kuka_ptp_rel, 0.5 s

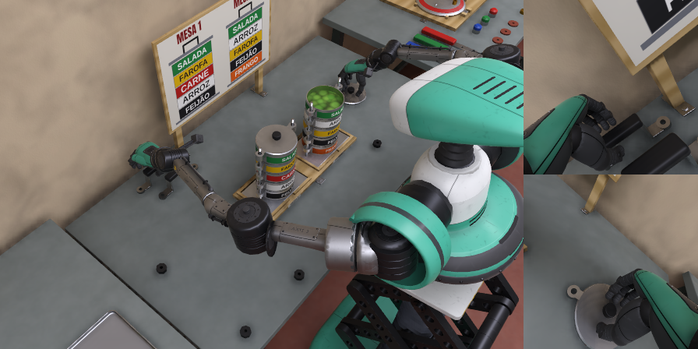R joints 70 79 -78 86 81 -36 8, 551 -467 24, 0 1 -100, 100 5 0, 40, tips 15 18 125, 21 72 126, 4 73 126, -13 73 122, -28 75 109. L joints 85 26 -86 42 65 -30 25, 787 231 58, 24 -3 -97, -97 7 -24, 34, tips 15 -21 124, 21 -70 125, 4 -70 125, -13 -71 122, -28 -76 110. Torso joints 218. Base. Camera -93 790 1201, 41 -50 -76, -77 -64 0

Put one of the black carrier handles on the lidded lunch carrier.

R: PTP_REL {A1 -0.18, A2 0.02, A3 -0.07, A4 0.05, A5 -0.08, A6 0.24, A7 0.09}
R: GRIP(18.6)
R: SET_thumb({thumb_x 0.2, thumb_y 10.0, thumb_z 0.1})
R: SET_index({index_x 0.0, index_y -10.8, index_z 0.1})
R: SET_middle({middle_x 0.0, middle_y -8.2, middle_z 0.0})
R: SET_ring({ring_x 0.0, ring_y -9.5, ring_z 0.0})
R: SET_little({little_x -0.1, little_y -8.2, little_z 0.0})
L: GRIP(17.1)
L: SET_thumb({thumb_x 0.2, thumb_y -6.8, thumb_z 0.1})
L: SET_index({index_x 0.0, index_y 8.1, index_z 0.1})
L: SET_middle({middle_x 0.0, middle_y 8.1, middle_z 0.0})
L: SET_ring({ring_x 0.0, ring_y 8.1, ring_z 0.0})
L: SET_little({little_x -0.1, little_y 6.8, little_z 0.0})
